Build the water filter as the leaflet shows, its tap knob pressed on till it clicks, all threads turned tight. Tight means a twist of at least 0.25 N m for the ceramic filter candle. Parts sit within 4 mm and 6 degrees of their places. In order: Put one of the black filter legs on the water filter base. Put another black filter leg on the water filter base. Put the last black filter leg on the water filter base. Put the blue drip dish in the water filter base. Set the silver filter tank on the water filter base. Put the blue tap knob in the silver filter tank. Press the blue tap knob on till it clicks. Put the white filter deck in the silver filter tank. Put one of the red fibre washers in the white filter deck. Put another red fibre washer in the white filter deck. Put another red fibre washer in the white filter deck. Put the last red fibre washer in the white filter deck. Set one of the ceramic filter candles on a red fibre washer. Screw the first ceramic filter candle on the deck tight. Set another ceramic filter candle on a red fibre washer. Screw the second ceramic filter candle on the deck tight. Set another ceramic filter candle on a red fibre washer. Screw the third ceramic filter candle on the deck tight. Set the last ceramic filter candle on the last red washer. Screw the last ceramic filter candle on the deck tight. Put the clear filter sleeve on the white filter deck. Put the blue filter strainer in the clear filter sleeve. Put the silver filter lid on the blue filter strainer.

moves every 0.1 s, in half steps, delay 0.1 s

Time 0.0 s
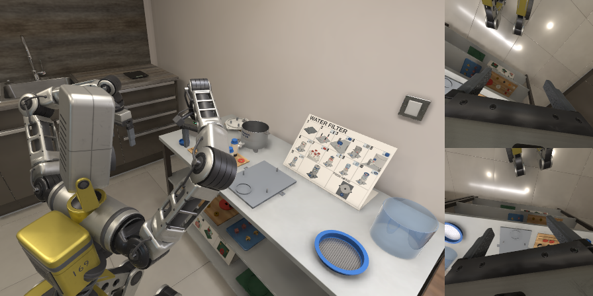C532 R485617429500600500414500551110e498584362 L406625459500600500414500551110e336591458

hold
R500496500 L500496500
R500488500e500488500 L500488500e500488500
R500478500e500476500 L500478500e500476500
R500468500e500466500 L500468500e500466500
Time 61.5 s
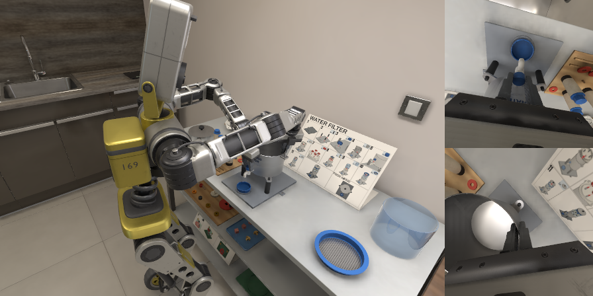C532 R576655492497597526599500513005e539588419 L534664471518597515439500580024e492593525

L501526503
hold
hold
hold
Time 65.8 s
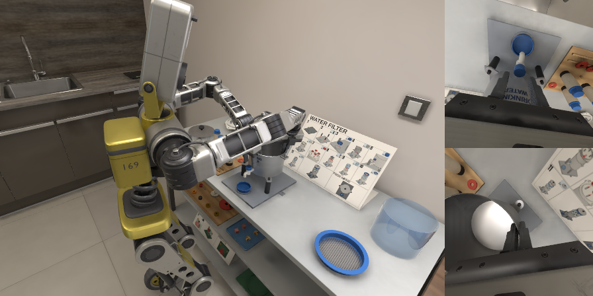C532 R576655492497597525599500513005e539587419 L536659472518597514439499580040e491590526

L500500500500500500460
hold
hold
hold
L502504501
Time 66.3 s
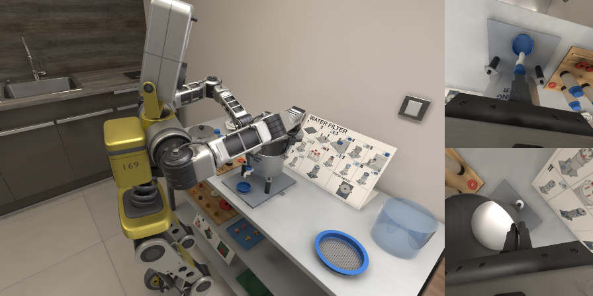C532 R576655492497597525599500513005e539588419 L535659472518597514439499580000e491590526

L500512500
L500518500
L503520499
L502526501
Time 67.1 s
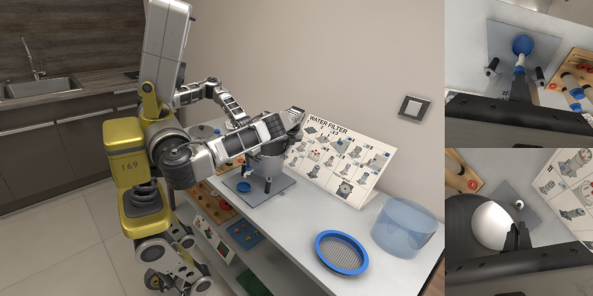C532 R575654492498596526599499513005e539587418 L535661472518597514439500580000e492592526

L503510502
L502498501
L502492501
L502488501
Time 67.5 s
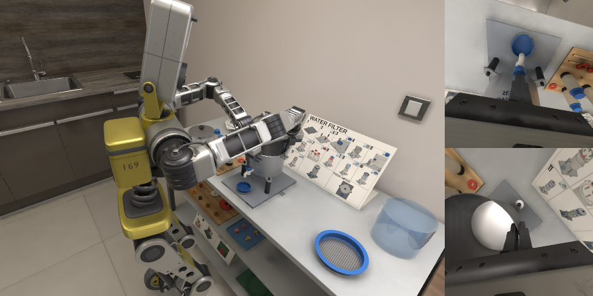C532 R576655492497597525599500513005e539588419 L536661472517597514439499580000e492591526

hold
hold
L500500500
hold
L500500500500500500540
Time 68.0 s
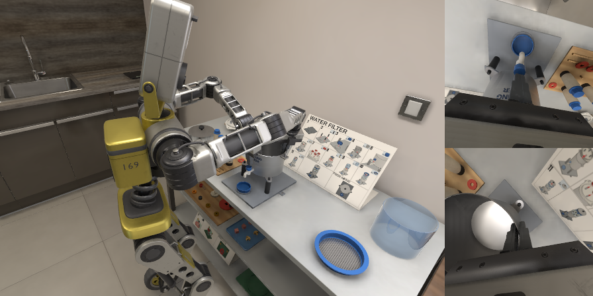C532 R576655492497597525599500513005e539588419 L536659472518597514439499580000e491590526

L500500500500500500540
L500502500500500500530
hold
L499504497
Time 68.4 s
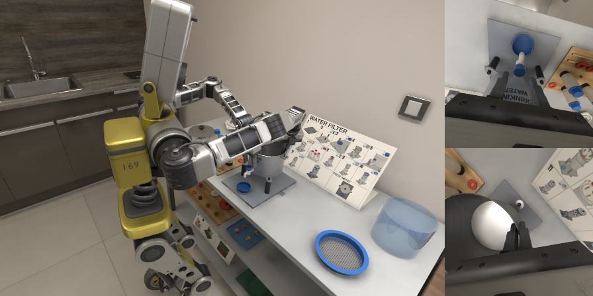C532 R576655492497597525599500513005e539588419 L535659472518597514439500580042e491590526

L494508494e502496497
L492516493
L496526495
L498528499
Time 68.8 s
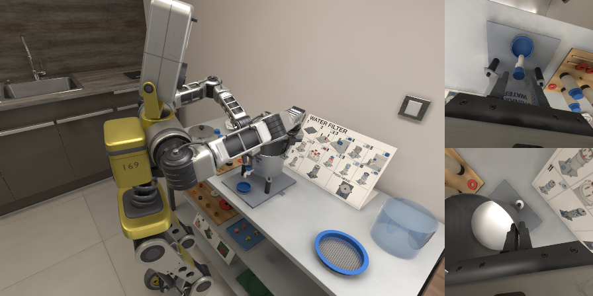C532 R576655492497597525599500513005e539588419 L535660471518597514439499580042e492590525

hold
hold
hold
L502500501500500500460
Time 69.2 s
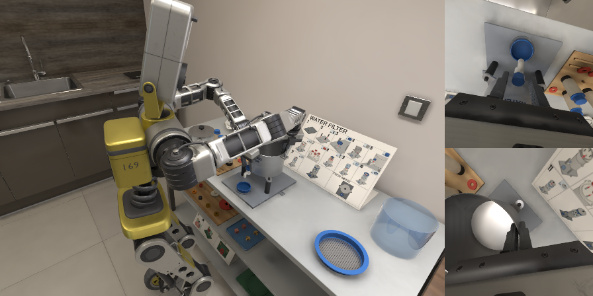C532 R576655492497597525599500513005e539588419 L534664471518597514439499580042e492592525

L502500501500500500460
L500500500500500500472
hold
hold
L500498500
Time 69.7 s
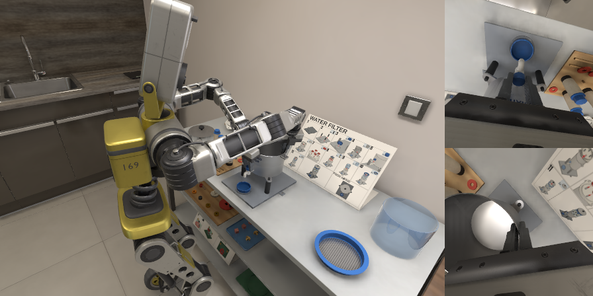C532 R576655492497597525599500513005e539588419 L534664471518597514439500580024e492592525

hold
hold
R500504500501498498521 L500500500500500500516
R500502500 L500502500
R502500501
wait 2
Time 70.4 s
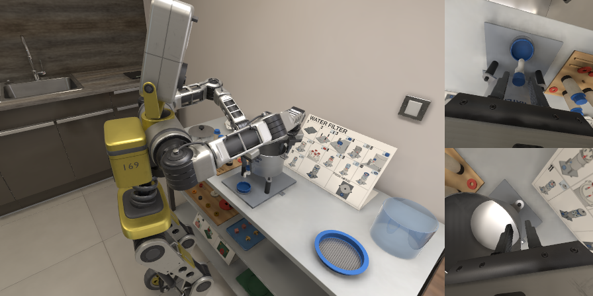C532 R576655492497597525599499514026e539587418 L534664471518597514439500580040e492592525

hold
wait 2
R500476500500500500540 L500478500
R499450497500500500540 L500452500
R499422493500500500540 L499424502
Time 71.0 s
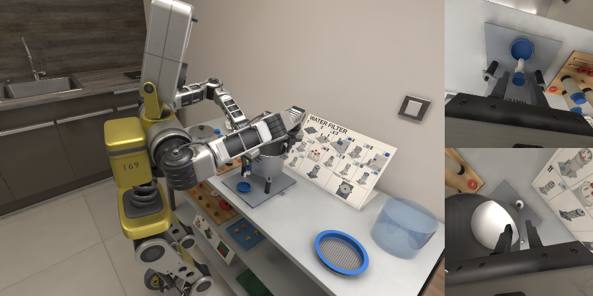C532 R576655492497597526599499514029e539586418 L534664471518597514439499580040e492591525

R502406483499500502524 L499404506
R505412450496498500500 L492392518498496503500
R506428414492496498500 L484390530496492507500
R510450391489494499500 L477396546493488508500
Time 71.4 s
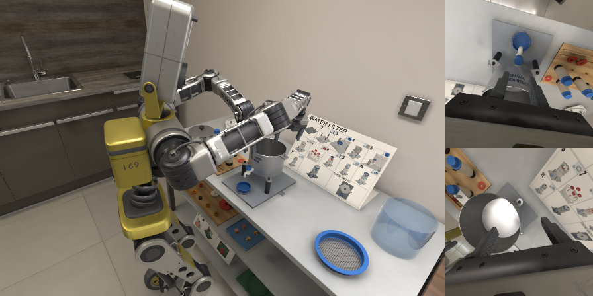C532 R576635487497597524599499515090e540575412 L533643473517598514439500579040e488581528

R511472381488492500500 L469410565493486508500
R512486379488492500500 L461430583492484510500
R511494376488492498500 L456446592492484510500e423492556
R510498375486492497500e502490405 L453452597491484509500e419496551
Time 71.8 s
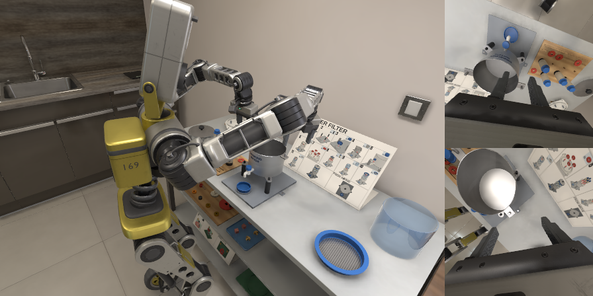C532 R578627464497598518598499519090e542565391 L528624484511599510432500573040e476575537

R511496373485492498500e500500409 L452454599491486509500e418500546
R512496374485490498500 L454456600492486510500
R514498375486490497500e491510413 L455462598493486508500
R514498375486492497500e487514415 L459482587494490506500
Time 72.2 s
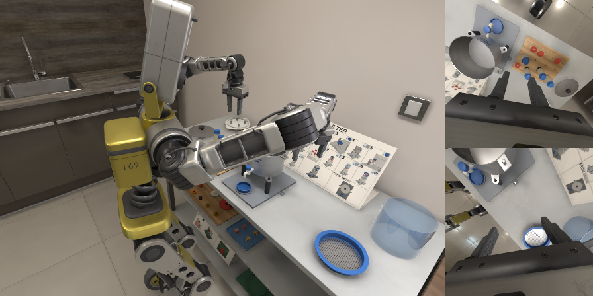C532 R581626433499600506596499526090e542563370 L516612509503600503423500564040e457575548

R511496376486492497500e485520416 L467500571495492504500
R511496376486492497500e480526416 L481504542
R513502377489494496500e477524426 L494500515
R513516390490496497500e475526434
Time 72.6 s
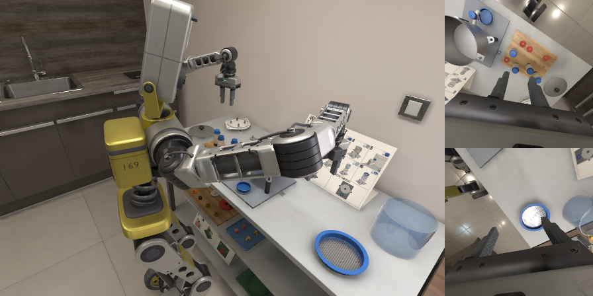C532 R583625409501600498595499532090e538568350 L509610524500600499419501559040e446578552

R508528411492496498500e483538445
R504524447e491530467
R503510481e497512489
R502502497
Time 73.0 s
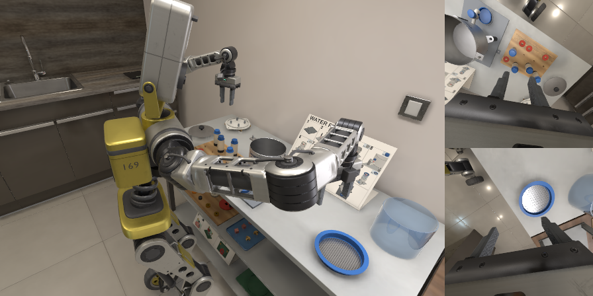C532 R586629387504600492594500535090e534575338 L509609524500600500419500559040e446578552

hold
hold
hold
R499500502 B500500501
B499500505
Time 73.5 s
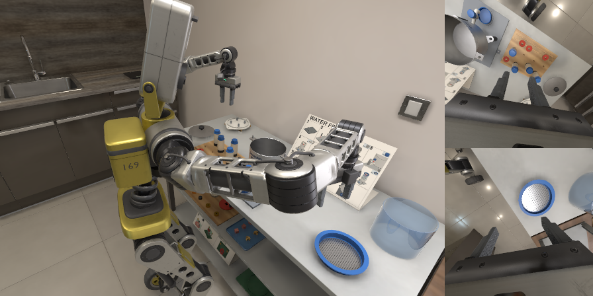C532 R586630385504600491593500535090e534575338 L509609524500600500419500559040e446578552

B498500514
L500500500 B497500524
L499500502 B496500533
R501500503 B495500542
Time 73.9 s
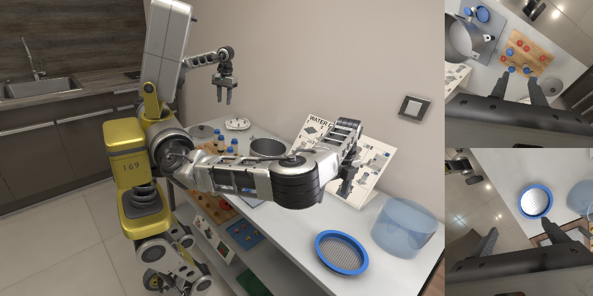C532 R587630390504600491592500538090e537575342 L505609526500600500418500557040e441578552

B494500550
L497500501 B492499558
B491499564
R500498500500498500500 B491499569
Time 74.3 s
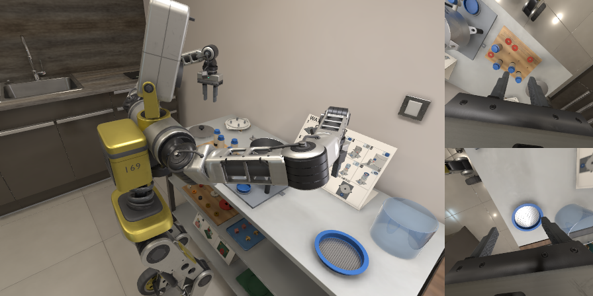C532 R588630413505600492585500553090e546575356 L485609533500600500409500542040e419578549

R499500502 B491500573
B491500576
B491499578
B490499578
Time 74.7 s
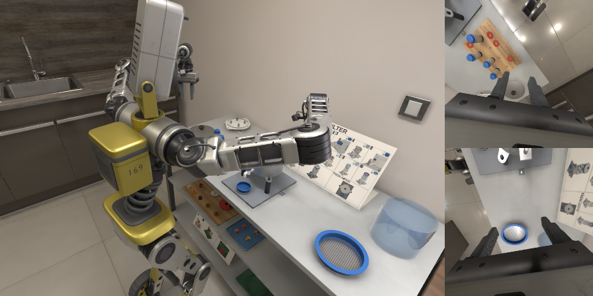C532 R584630439507600493573500569090e556575379 L460609538500600500403500524040e388578538

B490499577
B490499575
B491499572
B492500567
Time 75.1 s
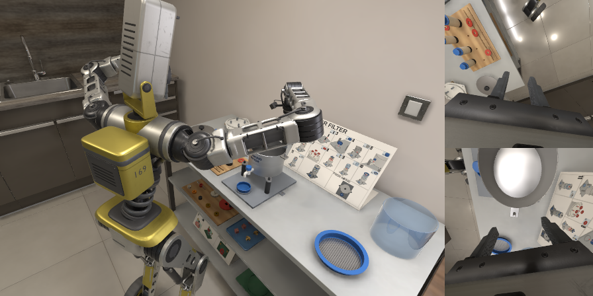C532 R571630474508600495551500586090e560575405 L425609536500600500400500497040e359578519

B492500561
B493500555
B494500548
R503500499 L502500501 B495500539
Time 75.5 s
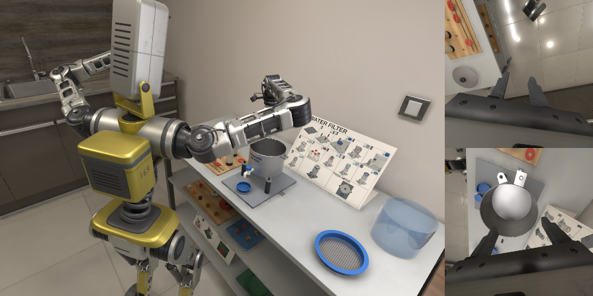C532 R556630496509600497534500594090e558575426 L401609529500600500402500478040e340578500

B496500530
B498499520
R501500498 B499499510
R504500497500502500500 L503500502 B500500505
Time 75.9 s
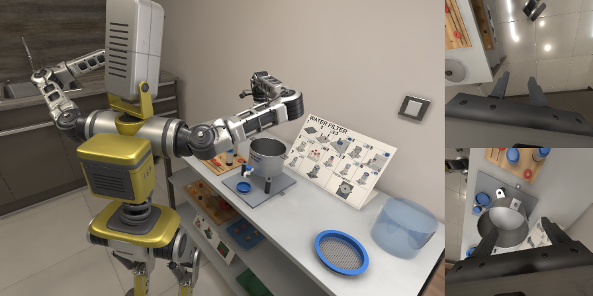C532 R547630506510600498524500597090e556575437 L390609523500600500405500469040e331578489

R501500498 B503501510
B506500520
L497502501 B510500531
R499502502 B513501541
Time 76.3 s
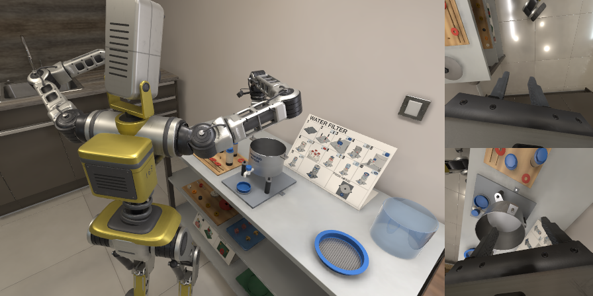C532 R545629511510600498522500598090e556575442 L386609523500600500406500465040e329578486

B515501550
R498500503 L497500501 B517501558
B519501565
R499500502500498500500 B521501570
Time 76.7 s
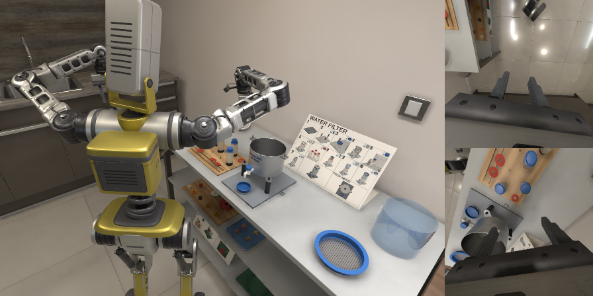C532 R529630534510600499507500600090e550575467 L371609521500600500413500451040e320578476

B522501574
L498500499 B523502576
B524502577
B523502577
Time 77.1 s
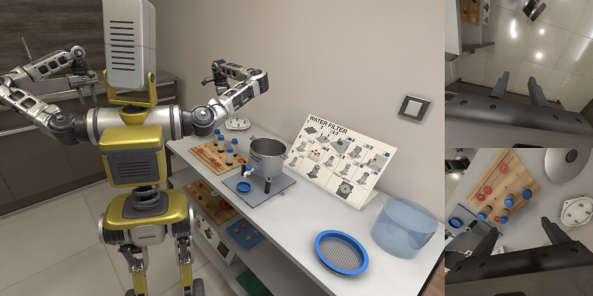C532 R504630559510600501486500599090e536575502 L352609516500600500424500435040e309578459

B522501575
B521501571
B520501565
B518501559
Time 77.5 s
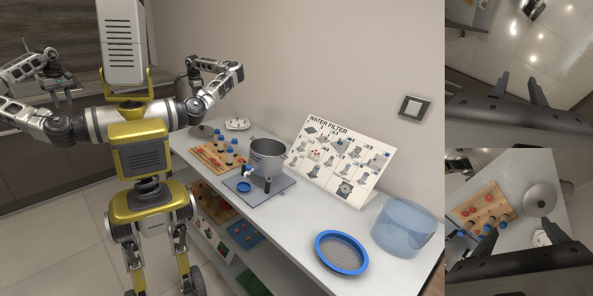C532 R464630584509600504461500592090e513575534 L328609502500600500443500418040e303578439

B516501552
L502500501 B513501543
R501500498 B510501533
R503500499 B507500523
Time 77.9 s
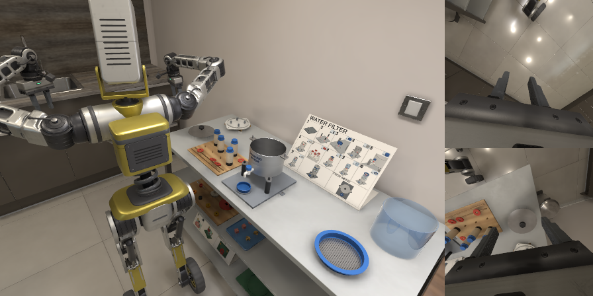C532 R436630594508600505447500585090e493575553 L316609492501600500458500409040e301578425

B504500513
R504500500 L502500501
L502500501
hold
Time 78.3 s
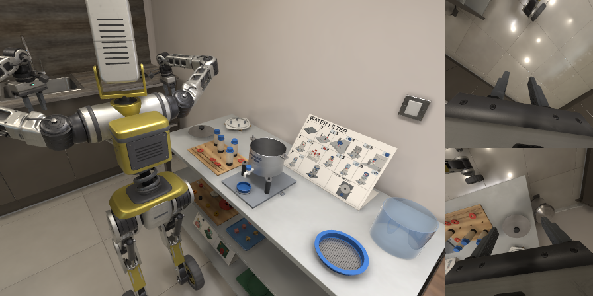C532 R429630596508600506443500582090e487575557 L312609488501600500462500408040e300578421

R500500500500502500500
hold
hold
R529506509501498498500
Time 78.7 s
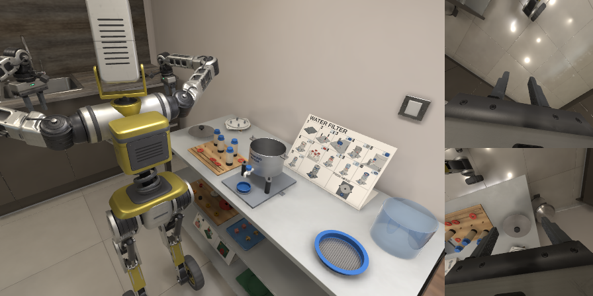C532 R429630596508600506443500582090e487575557 L313609488500600500462500408040e300578421

R561512522502498497500
R589518533503496495500
R608522539506494494500
R618524543507492492500
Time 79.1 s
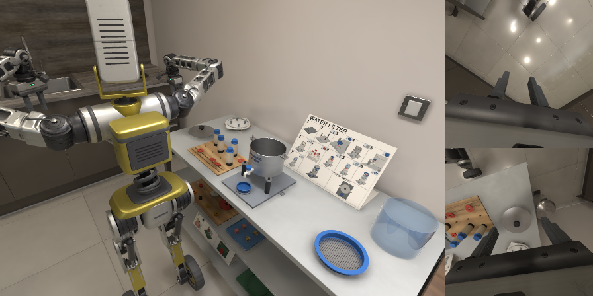C532 R441632601510599507442500581090e494579555 L313609488500600500462500408040e300578421

R620522544508492490500
R620522544509492489500
R620522544509492487500
R620522544509492487500
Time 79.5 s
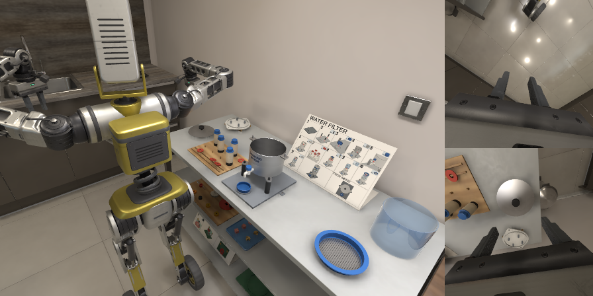C532 R468637610516598513437500578090e507588549 L313609488500600500462500408040e300578421

R620524544509492489500
R619524545510492490500
R619524545510492490500
R615534543510492490500
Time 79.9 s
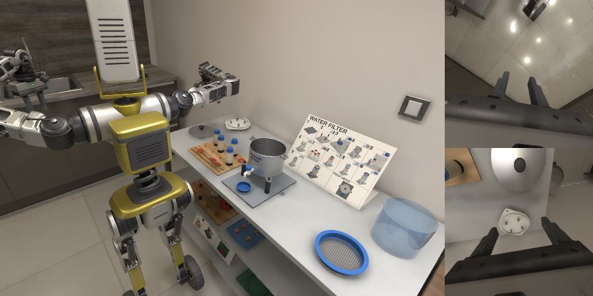C532 R494642620523595521432500573090e514594543 L313609488500600500462500408040e300578421

R609548542509492491500
R596570537509492491500
R580586533509494491500
R557600525507496495500
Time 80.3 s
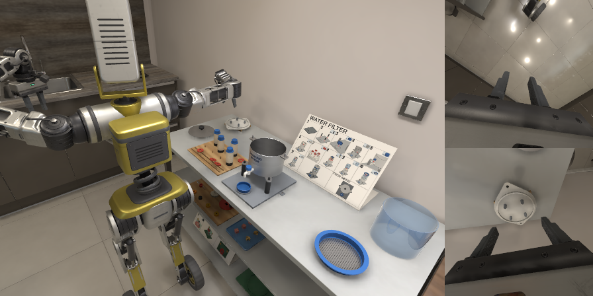C532 R519654628528592529428500569090e515597542 L313609488500600500462500408040e300578421

R534604517504496497500
R516586509503498499500e473516524 Le500500500
R503558504e481522514
R498530499e492512510
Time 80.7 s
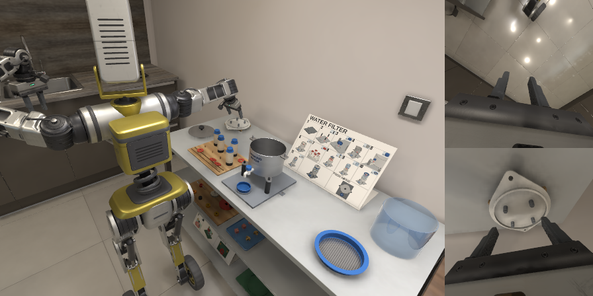C532 R528674632530590532426501567090e510599547 L313609488500600500462500408040e300578421

R497510501
hold
hold
R497506501
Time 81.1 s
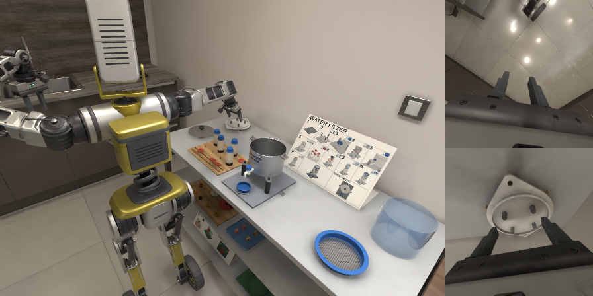C532 R528678632529590533426500567090e509601548 L313609488500600500462500408040e300578421

R496510503
R497512505
R498514503
R500524500
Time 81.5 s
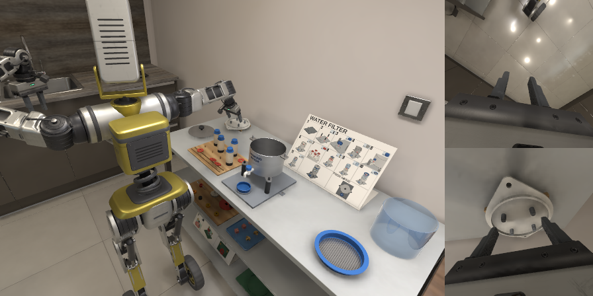C532 R528680633529590533426500567090e507601549 L313609488500600500462500408040e300578421

R500532500
R500532500
R500526500
R500514500
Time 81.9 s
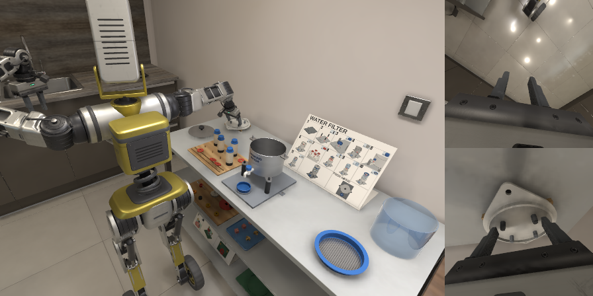C532 R527687633529590532426500567090e504604551 L313609488500600500462500408040e300578421

hold
hold
hold
R500500500500500500460
R500500500500500500460
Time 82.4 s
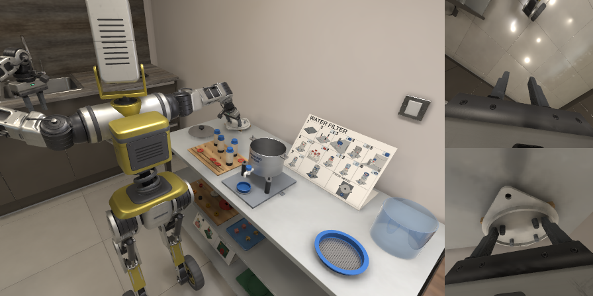C532 R527688633529590533426500567090e503605552 L313609488500600500462500408040e300578421

R500500500500500500460
R500500500500500500490
R500486500500500500490
R498460499500500500490
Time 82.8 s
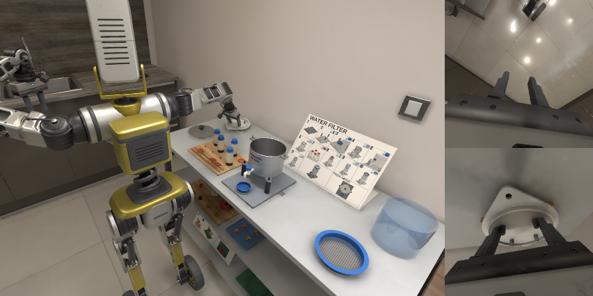C532 R527688633529590533426500567079e503605552 L313609488500600500462500408040e300578421

R489430496500502500500
R472404489500506500500
R451396482500516500500
R432402474500528500500
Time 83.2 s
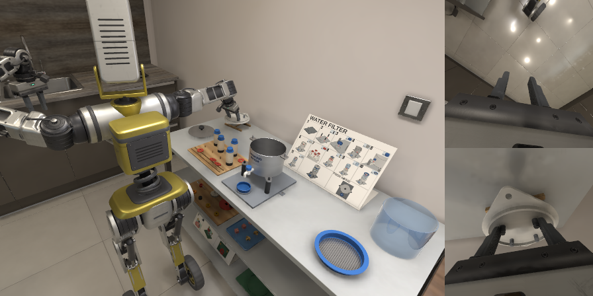C532 R524674632530590531428500569079e510600547 L313609488500600500462500408040e300578421

R414412469501536498500
R403424465501540498500
R395434462500542500500
R392444461498546499500
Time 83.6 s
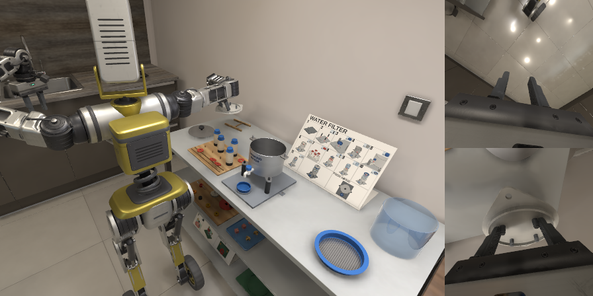C532 R507654625537590524447500585079e512597545 L313609488500600500462500408040e300578421

R387450460498550499500
R383456460500552500500
R380460456500554500500e428472543
R380464456497558501500e418470541
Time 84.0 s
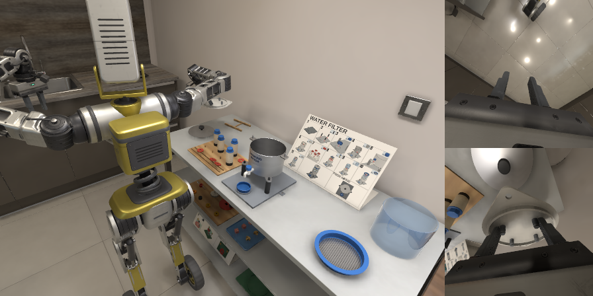C532 R482643616543590508482499598079e501592553 L313609488500600500462500408040e300578421

R377466457497562501500e411476537
R375470454498564499500e406466530
R376472452498568499500e403458522
R376472452500570500500e409460511
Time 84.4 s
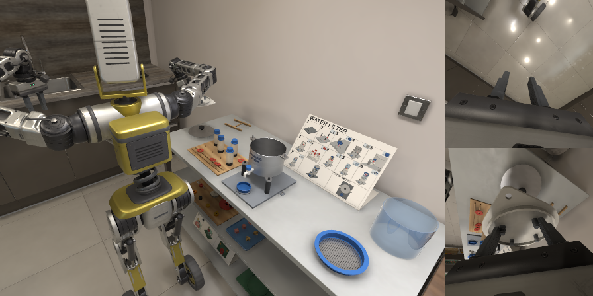C532 R456635607542590487529500596079e482586561 L313609488500600500462500408040e300578421

R375478449500572500500e419476506
R376480447500574500500e429490504
R376482443500576500500e442494502
R375484440500576500500e453494499
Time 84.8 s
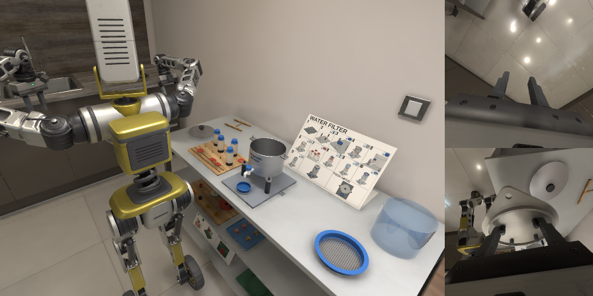C532 R428630596529590467575500566079e464580563 L313609488500600500462500408040e300578421

R377488437500574500500
R380490436500572500500
R381490434499570502500
R380490431499568502500
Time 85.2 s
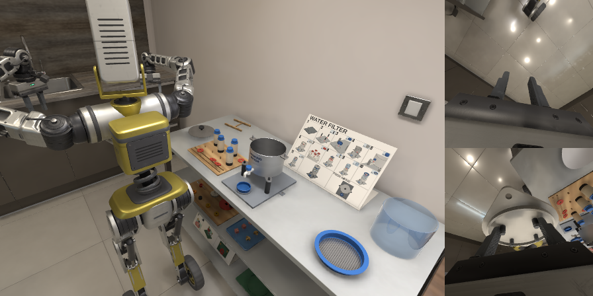C532 R402627582507590457599499515079e456578563 L313609488500600500462500408040e300578421

R383492431499566502500
R384494429499562502500
R386494430499558502500
R386494430499552502500
